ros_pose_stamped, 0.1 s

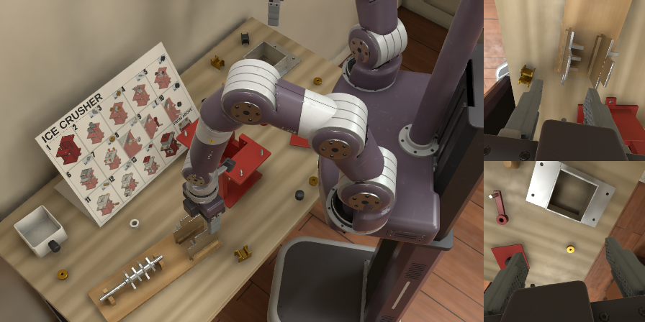R 320 -432 273, 0 0 -100, 0 -100 0, 94. L 390 185 152, 0 0 -100, 77 -64 -1, 50. Base. Camera 186 820 1364, 10 -55 -83, -98 -18 0
right_pose: {position: {x: 0.3197, y: -0.4318, z: 0.2732}, orientation: {x: -1.000, y: 0.000, z: 0.000, w: 0.000}}
right_gripper: {position: 0.0940}
left_pose: {position: {x: 0.3899, y: 0.1849, z: 0.1518}, orientation: {x: -0.906, y: -0.422, z: 0.001, w: 0.003}}
left_gripper: {position: 0.0505}
base: {forward: 0.0000, left: 0.0000, turn_left: 0.000}

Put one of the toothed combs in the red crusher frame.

right_pose: {position: {x: 0.3223, y: -0.4330, z: 0.2719}, orientation: {x: -1.000, y: 0.000, z: 0.001, w: 0.000}}
left_pose: {position: {x: 0.3923, y: 0.1838, z: 0.1510}, orientation: {x: -0.907, y: -0.422, z: 0.001, w: 0.003}}
